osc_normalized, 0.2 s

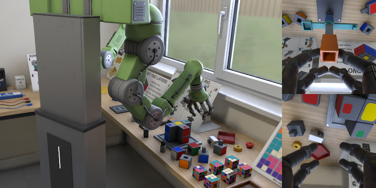R 448 -294 167, 33 -9 -94, 25 97 0, 40, tips 18 -28 147, 18 28 147, -18 28 147, -18 -28 146. L 670 270 284, 31 -15 -94, 43 90 0, 25, tips 18 20 147, 18 -21 146, -18 -9 143, -18 9 143. Base. Camera -777 -801 680, 78 55 -31, 59 -81 3

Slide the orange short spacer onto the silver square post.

[0.000, 0.000, 0.000, 0.000, 0.000, 0.000, 0.36, 0.000, 0.000, 0.000, 0.000, 0.000, 0.000, 0.000, 0.000, 0.000, 0.000, 0.000, 0.000, -0.003, 0.003, -0.077, 0.000, 0.000, 0.000, 0.84, 0.000, 0.000, 0.000, 0.000, 0.000, 0.000, 0.000, 0.000, 0.000, 0.000, 0.000, 0.000, 0.000, 0.000, 0.000]
